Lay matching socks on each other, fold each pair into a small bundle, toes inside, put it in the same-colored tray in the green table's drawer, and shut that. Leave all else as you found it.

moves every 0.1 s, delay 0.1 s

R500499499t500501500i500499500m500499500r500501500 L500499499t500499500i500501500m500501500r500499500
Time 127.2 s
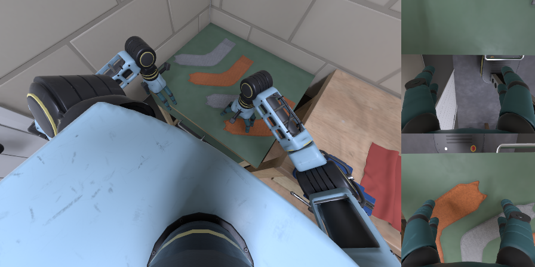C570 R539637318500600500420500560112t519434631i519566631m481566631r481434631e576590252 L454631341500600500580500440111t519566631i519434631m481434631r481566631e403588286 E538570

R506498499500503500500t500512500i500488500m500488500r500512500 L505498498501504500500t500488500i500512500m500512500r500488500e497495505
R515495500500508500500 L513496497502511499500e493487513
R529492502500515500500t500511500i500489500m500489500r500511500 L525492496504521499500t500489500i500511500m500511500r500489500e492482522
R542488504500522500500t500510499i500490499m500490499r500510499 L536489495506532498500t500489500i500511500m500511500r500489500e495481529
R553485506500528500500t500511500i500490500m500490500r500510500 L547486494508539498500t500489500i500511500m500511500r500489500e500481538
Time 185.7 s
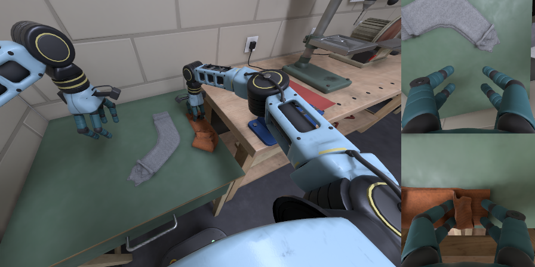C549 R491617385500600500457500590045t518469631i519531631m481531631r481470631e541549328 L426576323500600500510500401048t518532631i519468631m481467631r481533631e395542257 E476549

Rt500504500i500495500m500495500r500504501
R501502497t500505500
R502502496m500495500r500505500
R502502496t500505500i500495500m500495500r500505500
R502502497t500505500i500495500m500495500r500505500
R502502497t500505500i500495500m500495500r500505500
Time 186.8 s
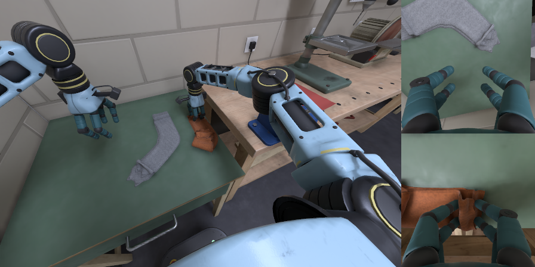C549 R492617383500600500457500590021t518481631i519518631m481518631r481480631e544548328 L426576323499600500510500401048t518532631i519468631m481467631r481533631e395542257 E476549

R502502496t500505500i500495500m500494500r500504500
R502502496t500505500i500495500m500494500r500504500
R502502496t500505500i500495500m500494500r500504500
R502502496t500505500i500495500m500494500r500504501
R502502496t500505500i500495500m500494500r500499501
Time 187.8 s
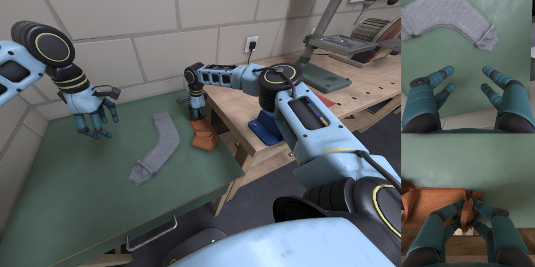C549 R493617381500600500457499590004t518490632i519511633m481507632r481483631e548546329 L426576323500600500510500401048t518532631i519468631m481467631r481533631e395542257 E476549

Rt501513495i500481491m500484491r500516494
R502501496t500523487i500465478m500469478r500532483
R502495496500501500500t500531479i500455463m500459463r500543469
R502488494502502500500m500460464r500541470
R503478491503504500500
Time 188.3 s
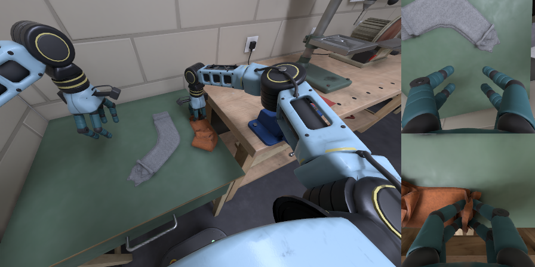C549 R494616380500600500458499591001t518492631i519509632m481504631r481486630e549545328 L426576323500600500510500401048t518532631i519468631m481467631r481533631e395542256 E476549

R503469485505506500500
R505461474508510500500
R507460463510513500500
R509464453512516500500e538468487
R510472445513517501500e536472486
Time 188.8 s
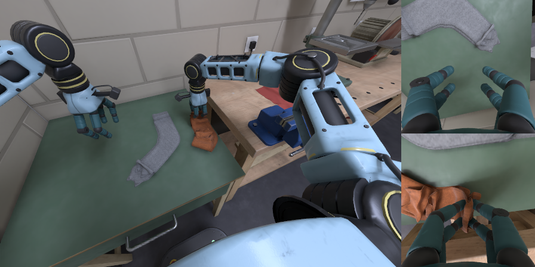C549 R495604372500599510467490594001t518492631i519509632m481504631r481487630e558538327 L426576323500600500510500401048t518532631i519468631m481467631r481533631e395542256 E476549

R510484440514518502500e532475485
R511496437515519503500
R511508438515520503500
R510517443514519504500r500539471
R508522452512515504500
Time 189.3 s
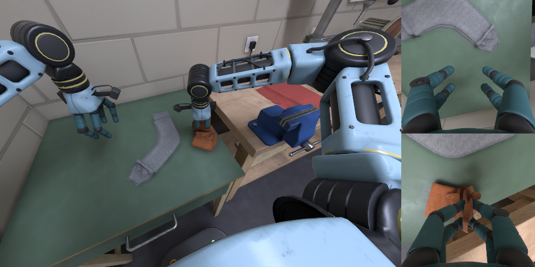C549 R499600351502595530491470595001t518492631i519510632m481504631r481487630e571529322 L426576323500600500510500401048t518532631i519468631m481467631r481533631e395542257 E476549

R506524462509511503500
R505522472506508502500
R503518480504506502500
R502512488
hold
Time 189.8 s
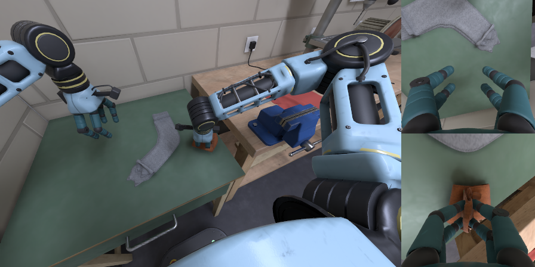C549 R502608339503592540505460591001t517492631i519510632m481505631r481487630e571529322 L426576323500600500510500401048t518532631i519468631m481467631r481533631e395542257 E476549

hold
R501500498500501500500
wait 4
Rt501529480i500456464r500539472
Rt501521487i500465475m500469476r500531481
Rt501497497i500493493m500497494r500506496
Rt501476500i500521499m500526500r500482501
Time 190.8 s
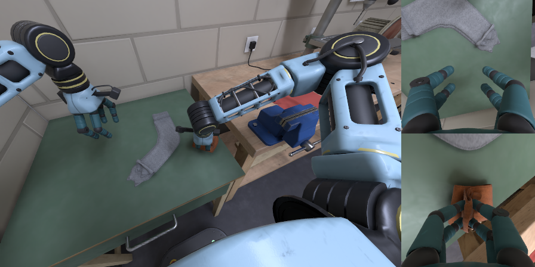C549 R502609338503591540507460591001t517492631i519510632m481505631r481487630e571530322 L426576323499600500510500401048t518532631i519468631m481467631r481533631e395542257 E476549

Rt501472501i500528500m500532500r500476502
Rt501472501i500531500m500533499r500472501
Rt500488500i500516500m500517499r500485500
Rt500497500i500505500m500505500r500495500
Rt500502500
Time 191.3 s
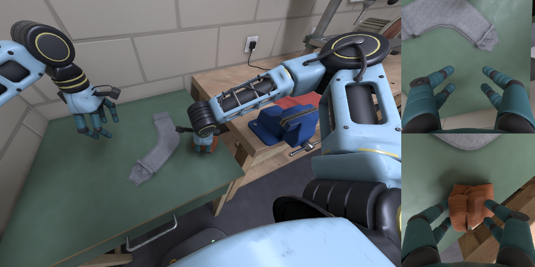C549 R502609338503591540507460591058t518462631i519537631m481538631r481463631e571530322 L426576323499600500510500401048t518532631i519468631m481467631r481533631e395542257 E476549

R500495498
R500488497r500501500
R497477494e500487495
R494467491
R491468491498507502500
R489475493495515503500
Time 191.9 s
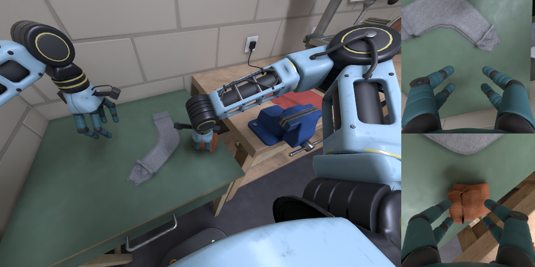C549 R501603336503591540507459591056t519464631i519536631m481536631r481464631e571527321 L426576323499600500510500401048t518532631i519468631m481467631r481533631e395542256 E476549

R487484496492524505500
R486491498490528506500
R485494499489530508500
R485496499489531508500
R485497499489532508500e486502504
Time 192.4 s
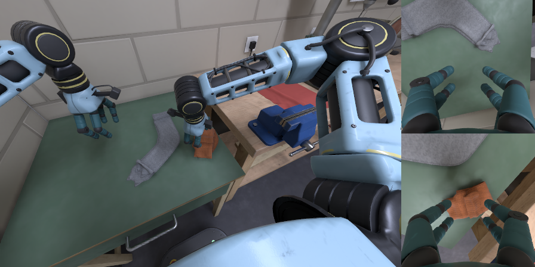C549 R496597335507596528538471588056t519464631i519536631m481536631r481464631e567525321 L426576323499600500510500401048t518532631i519468631m481467631r481533631e395542257 E476549

R484497499490532508500
R483498500489532508500
R483498500490531508500
R483498500490529507500
R485499500491527507500
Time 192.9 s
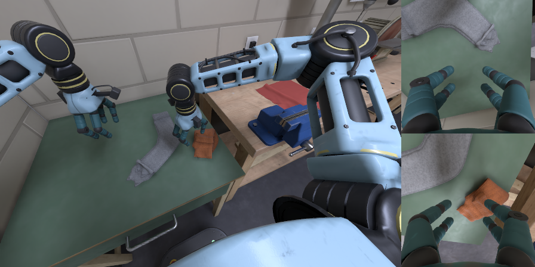C549 R490597334506599511574488567056t519464631i519536631m481536631r481464631e562526323 L426576323499600500510500401048t518532631i519468631m481467631r481533631e395542257 E476549

R487499499492523506500
R490499499494519505500
R493499499496513503500
R496499500498507502500
hold
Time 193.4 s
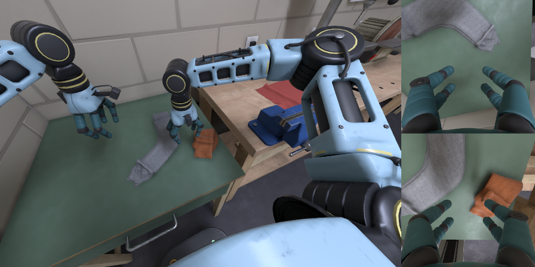C549 R485596334501600501589499545056t519464631i519536631m481536631r481464631e560528324 L426576323499600500510500401048t518532631i519468631m481467631r481533631e395542256 E476549

R500500499
hold
hold
B500500502
B498498510
B496495523
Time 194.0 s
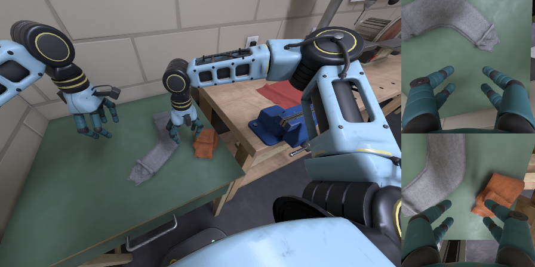C549 R485597334500600500590499544056t519464631i519536631m481536631r481464631e560528324 L426576323499600500510500401048t518532631i519468631m481467631r481533631e395542257 E476549

B495492538
B493489551
B491487561
B490485569
B490484575
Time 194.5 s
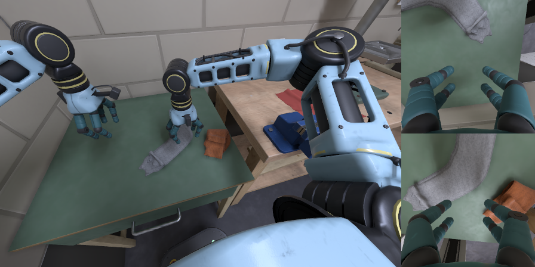C549 R485597334501600500590499544056t519464631i519536631m481536631r481464631e562528323 L426576323500600500510500401048t518532631i519468631m481467631r481533631e395542259 E476549

B490483578
B490484578
B490484575
B490485569
B491487560
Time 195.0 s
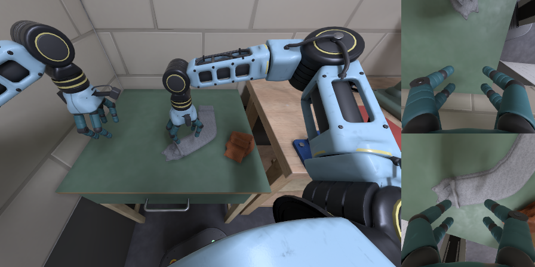C549 R485597334501600500590499544056t519464631i519536631m481536631r481464631e561528323 L426576323500600500510500401048t518532631i519468631m481467631r481533631e395542259 E476549

B493490549
B495493536
B497496522
hold
hold
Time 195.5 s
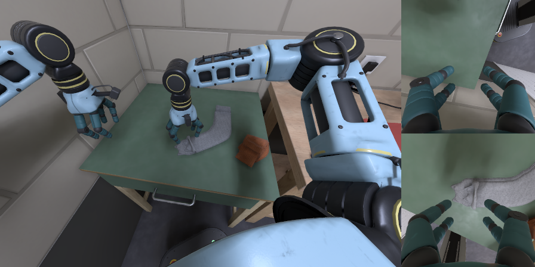C549 R485597334501600500590499544056t519464631i519536631m481536631r481464631e560528324 L426576323500600500510500401048t518532631i519468631m481467631r481533631e395542257 E476549

hold
hold
hold
R500509500t500505500i500495500m500495500r500505500
R500521501500499500500
R500535502t500501500i500499500m500499500r500501500
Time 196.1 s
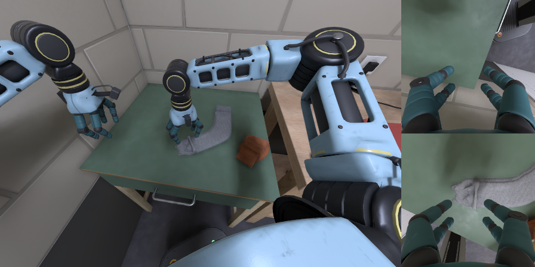C549 R485598334501600500590499544052t519466631i519534631m481535631r481465631e560529324 L426576323499600500510500401048t518532631i519468631m481467631r481533631e395542257 E476549

R500544503t500507499i500488498m500488498r500512498
R500543503500499501500t500501500i500499500m500499500r500501500
R500537502t500508499i500488498m500488498r500512498
R500527501t500498501i500503501m500503501r500497501
R501519500e496506502
